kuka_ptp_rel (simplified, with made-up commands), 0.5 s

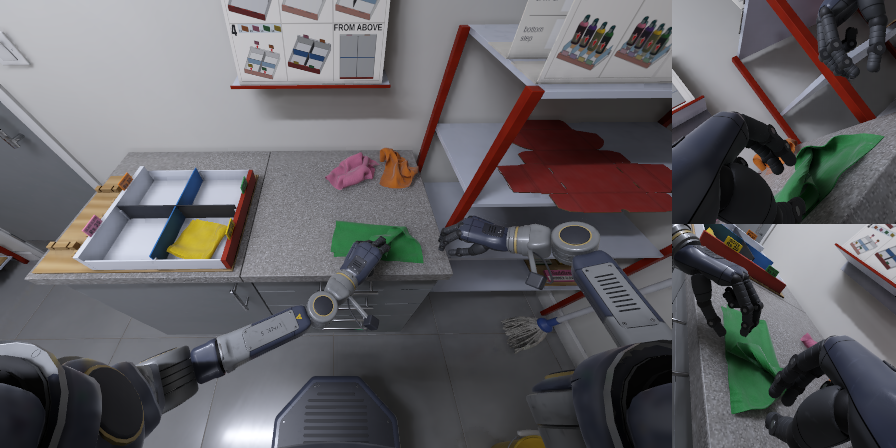R joints 89 58 -90 87 113 -63 -75, 451 -293 90, 20 31 -93, 49 79 37, 12, tips 15 33 124, 24 60 126, 6 60 126, -10 40 66, -22 39 59. L joints 41 22 -106 87 -76 -24 100, 460 -122 42, 58 -46 -67, -53 42 -74, 30, tips 14 -25 124, 24 -69 125, 6 -70 126, -10 -40 67, -21 -39 59. Torso joints 651. Base. Head 0 52. Camera 107 -2 635, 61 0 -79, 0 -100 0

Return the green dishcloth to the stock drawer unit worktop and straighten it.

R: PTP_REL {A1 0.07, A2 0.00, A3 -0.01, A4 0.07, A5 0.00, A6 -0.01, A7 0.00}
R: GRIP(12.4)
L: PTP_REL {A1 -9.48, A2 0.23, A3 9.11, A4 -4.44, A5 -1.21, A6 0.61, A7 2.22}
